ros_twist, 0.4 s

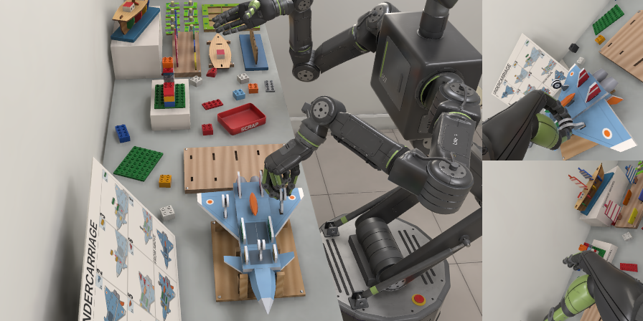R 507 -231 344, 73 68 2, 63 -66 -40, 96, tips 15 -12 123, 21 106 124, 4 106 125, -13 107 122, -28 104 102. L 469 288 156, -2 25 -97, -100 0 2, 11, tips 15 -32 124, 25 -57 126, 6 -58 125, -10 -43 56, -22 -42 51. Base. Camera 743 1230 1081, -14 -75 -65, -99 17 2

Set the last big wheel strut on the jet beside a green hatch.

right_twist: {linear: {x: 0.000, y: 0.000, z: 0.000}, angular: {x: 0.00, y: 0.00, z: 0.00}}
right_gripper: {position: 0.096}
right_thumb: {thumb_x: 0.000, thumb_y: 0.000, thumb_z: 0.000}
right_index: {index_x: 0.000, index_y: 0.000, index_z: 0.000}
right_middle: {middle_x: 0.000, middle_y: 0.000, middle_z: 0.000}
right_ring: {ring_x: 0.000, ring_y: 0.000, ring_z: 0.000}
right_little: {little_x: 0.000, little_y: 0.000, little_z: 0.000}
left_twist: {linear: {x: -0.001, y: 0.001, z: -0.017}, angular: {x: 0.00, y: 0.00, z: 0.00}}
left_gripper: {position: 0.000}
left_thumb: {thumb_x: 0.000, thumb_y: 0.000, thumb_z: 0.000}
left_index: {index_x: 0.000, index_y: 0.000, index_z: 0.000}
left_middle: {middle_x: 0.000, middle_y: 0.000, middle_z: 0.000}
left_ring: {ring_x: 0.000, ring_y: 0.000, ring_z: 0.000}
left_little: {little_x: 0.000, little_y: 0.000, little_z: 0.000}
cmd_vel: {linear: {x: 0.000, y: 0.000}, angular: {z: 0.000}}
